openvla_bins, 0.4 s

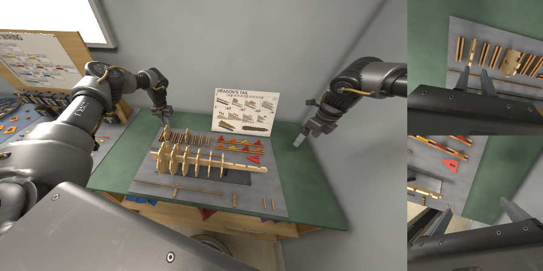R 446 16 588, 0 67 74, 91 -31 29, 110. L -233 -77 836, 0 67 74, 99 11 -10, 26. Base. Camera 728, 0 -68 -74

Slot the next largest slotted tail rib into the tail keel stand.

128 128 128 128 128 128 255 122 134 141 128 128 128 59 128 128 128
